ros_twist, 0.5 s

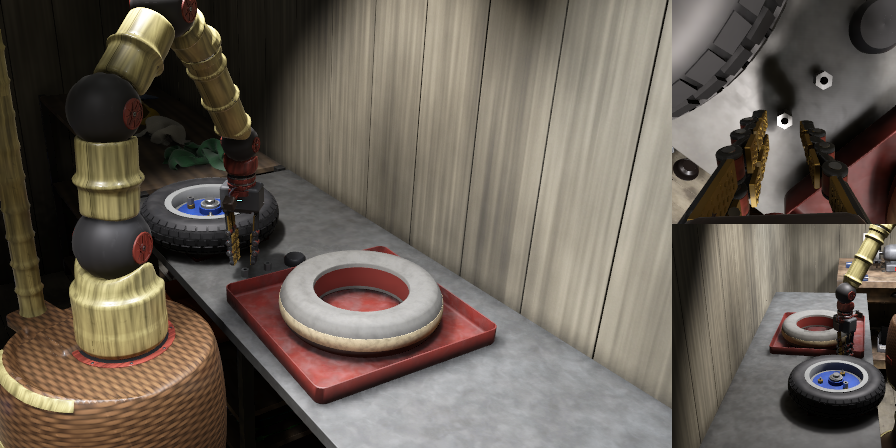R 475 142 58, 0 0 -100, 47 -88 0, 32. Base. Camera -600 -960 849, 72 55 -42, 62 -78 3

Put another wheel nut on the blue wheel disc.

twist: {linear: {x: 0.003, y: 0.001, z: -0.032}, angular: {x: 0.00, y: 0.00, z: -0.08}}
gripper: {position: 0.032}
cmd_vel: {linear: {x: 0.000, y: 0.000}, angular: {z: 0.000}}
